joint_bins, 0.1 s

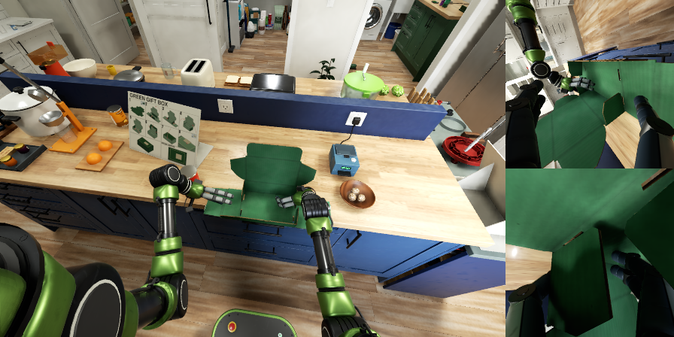R joints -11 2 97 -9 -45 -108, 618 -62 933, 41 58 -70, -77 64 8, 60, tips 0 -39 146, 12 39 147, -12 38 147. L joints 18 7 105 30 -103 -111, 505 179 1020, 2 -90 -43, 36 41 -84, 126, tips 0 75 145, 12 -74 147, -12 -73 147. Torso joints 709. Base. Head 8 50. Camera 107 12 1711, 64 9 -77, 14 -99 0

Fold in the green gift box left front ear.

128 128 128 128 128 128 116 128 128 128 128 127 127 128 128 128 128 116 140 126 128 134 255 128 128 128 128 128 128 128 128 128 128 128 128 128 128 128
